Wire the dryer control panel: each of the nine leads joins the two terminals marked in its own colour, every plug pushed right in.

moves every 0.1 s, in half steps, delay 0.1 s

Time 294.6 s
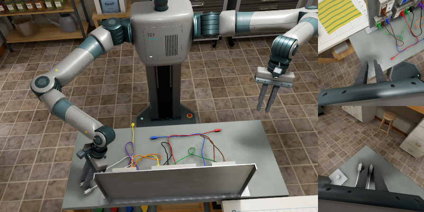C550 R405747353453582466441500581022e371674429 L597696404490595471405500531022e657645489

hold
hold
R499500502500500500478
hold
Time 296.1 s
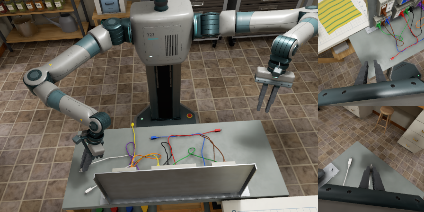C550 R403742373459587471444501583011e359671439 L597696404490595471405500531022e657645489

R521498624514510481500
R534500621512510481500
R546502617512510481500e483502522
R561502609512508483500e496504505
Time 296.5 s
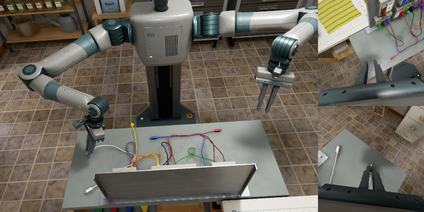C550 R407742394467592479448501586011e353671446 L597696404490595471405500531022e657645488

R574502600512508483500e512506489
R586504589511506485500e528512471
R595502578510506486500e539510455
R604500563507504490500 Le497494497
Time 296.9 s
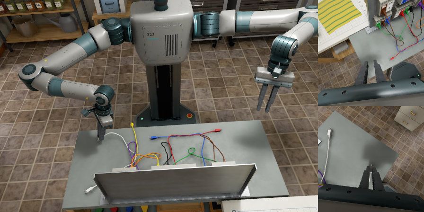C550 R420742410476596486452500588011e356673442 L597696404490595471405500531022e657645488

R609498553505504491500
R613496541504500495500
R615494533504498495500
R616490523501494498500
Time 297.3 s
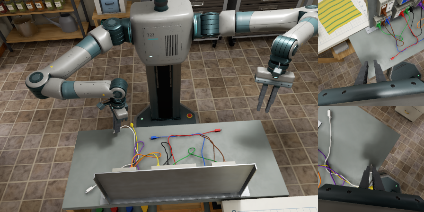C550 R440742419480597489453500588011e371675429 L597696404490595471405500531022e657644489

R616484517501490498500e618482423
R616480511500486500500e623462427
R611474505499482502500e624456436
R598474501497482501500e611458451
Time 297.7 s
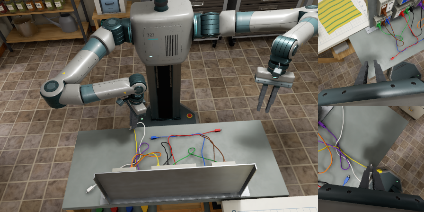C550 R460739421480597489448500585011e392670416 L597696404490595471405500531022e657644489

R580476499497482501500e591448463
R548482500e558456480
R522490503e528472492
hold
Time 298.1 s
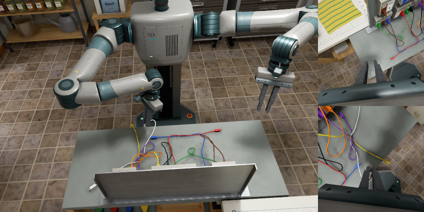C550 R473736421480597486440500580011e405663411 L597696404490595471405500531022e657643489

hold
hold
hold
hold
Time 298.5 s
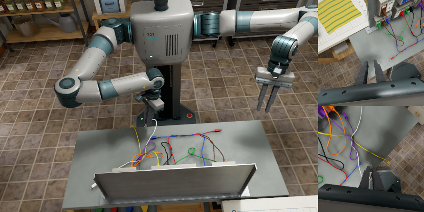C550 R474736421481597486440500580011e405663411 L597696404490595471405500531022e657644489

hold
R506494506500490500500
R517490512500482500500
R528486517500474500500
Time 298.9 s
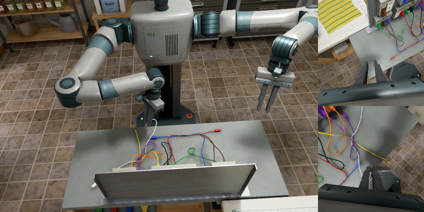C550 R474735422481597485438500578011e406662411 L597696404490595471405500531022e657644489

R531486522500470500500
R535486523500468500500
R535488523500468500500
R535488523500470500500
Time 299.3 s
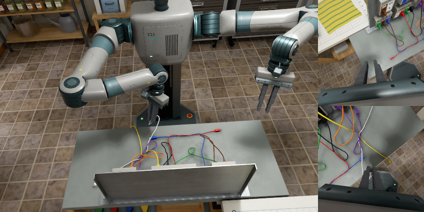C550 R480733425484597482425500566011e413661409 L597696404490595471405500531022e657644489

R535490523501470498500
R537492524501468498500
R537494524500468500500
R537494524498468499500
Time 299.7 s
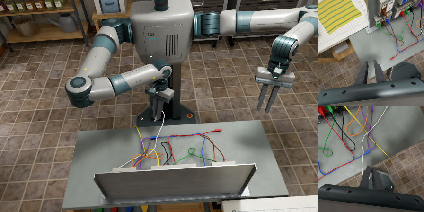C550 R487732429488597479414500551011e419660408 L597696404490595471405500531022e657644489

R537494524498468499500
R537496524498468499500
R537498524500470500500
R539498524500470500500
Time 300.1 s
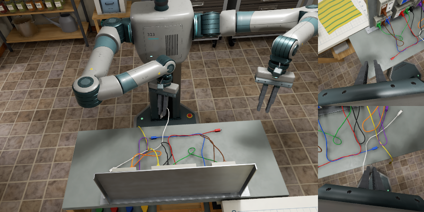C550 R494731433492597476405500533011e427659407 L597696404490595471405500531022e657644489

R539498524500468500500
R540500525500468500500
R540502525498468499500
R542502526498468499500
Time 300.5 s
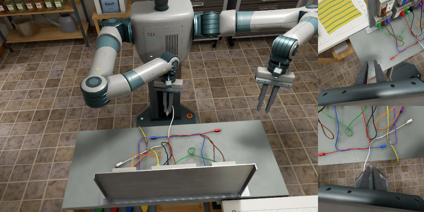C550 R501731437496597475401500514011e435659407 L597696404490595471405500531022e657644489

R542504526498468499500
R542504526501470498500
R543506524501470498500
R545506524499468497500
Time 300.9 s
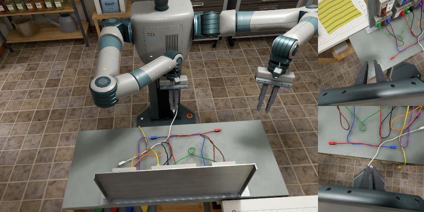C550 R509732441501597474400500495011e442660407 L597696404490595471405500531022e657643489

R546508527498468499500
R548510527498468499500
R549510525498470499500
R545512522498472499500
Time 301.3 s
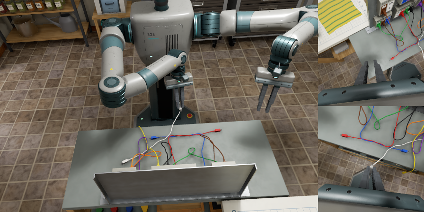C550 R517734445506596474403500476011e450661407 L597696404490595471405500531022e657643488

R540510521499476497500
R525506514499482497500
R510502507
hold
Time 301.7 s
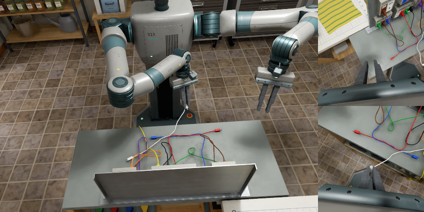C550 R524736448511596474407500463011e455662408 L597696404490595471405500531022e657643488

R497498503500500500500
hold
R499498502
hold
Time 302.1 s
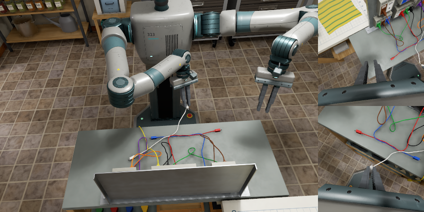C550 R524736448511596475407500462011e455662408 L597696404490595471405500531022e657643488

R501500503
R510500509500492500500
R520500517499484502500
R530502524499478502500
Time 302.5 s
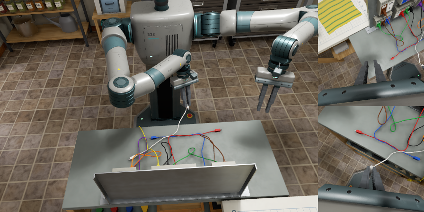C550 R525736448511596475408500460011e457662408 L597696404490595471405500531022e657643488

R536502526498476499500
R538502526499476497500e531498508
R538502526499474497500
R538502526499474497500
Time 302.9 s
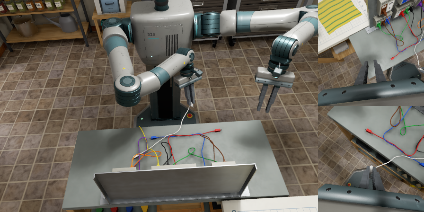C550 R532737452514596476415500447011e463662410 L597696404490595471405500531022e657644488

R538502526500474500500
R538502526500474500500
R539502524499474497500
R540502525499474497500
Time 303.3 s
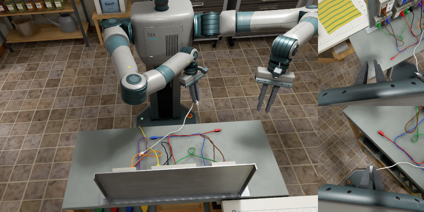C550 R539737457518596478424499435011e469662411 L597696404490595471405500531022e657644488

R540502525499474497500
R540502525499474497500
R539502524499474497500
R537500522499476497500
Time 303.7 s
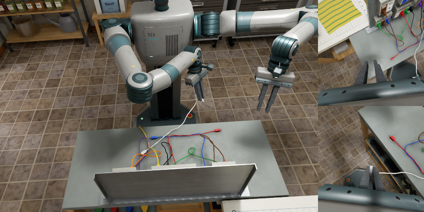C550 R546738461523595481436500423011e474663413 L597696404490595471405500531022e657644488

R533500521499480497500
R522500515499486497500
hold
hold
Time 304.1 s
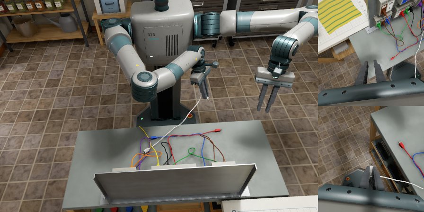C550 R552738464526595483445500417011e477663414 L597696404490595471405500531022e657644488

R497498501
hold
hold
R511488504497494495500
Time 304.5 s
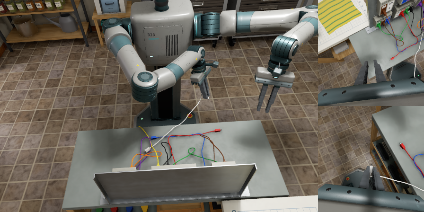C550 R552738464526595483445500416011e477663414 L597696404490595471405500531022e657644488

R526476504493490489500
R540466506490484484500
R546462508491482482500
R548460508491482482500
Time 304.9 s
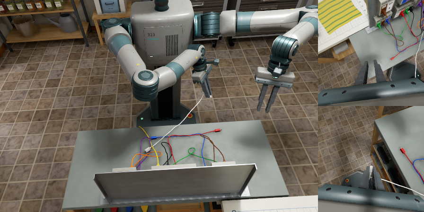C550 R557735464533593481451500413011e478661415 L597696404490595471405500531022e657644488

R548460506491482481500
R547458504491482481500
R548458506491482481500e500484500
R546458506491484481500
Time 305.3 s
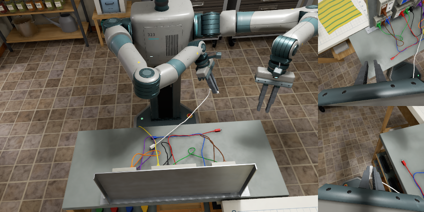C550 R565728465545587481461500408011e479658416 L597696404490595471405500531022e657644488

R542462507493486483500
R526474504495490488500
R511486504
hold
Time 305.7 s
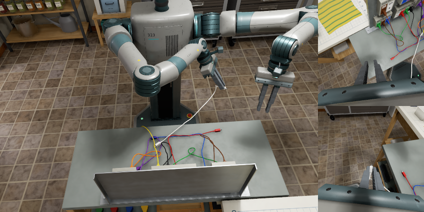C550 R572722466554582481468499405011e479657416 L597696404490595471405500531022e657644488

hold
hold
hold
hold
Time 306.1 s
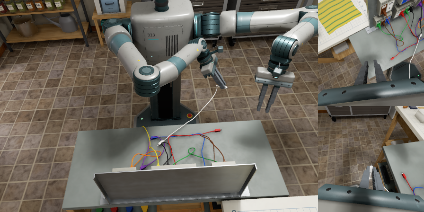C550 R572722466554582482469499405011e479657416 L597696404490595471405500531022e657644488

hold
hold
hold
hold
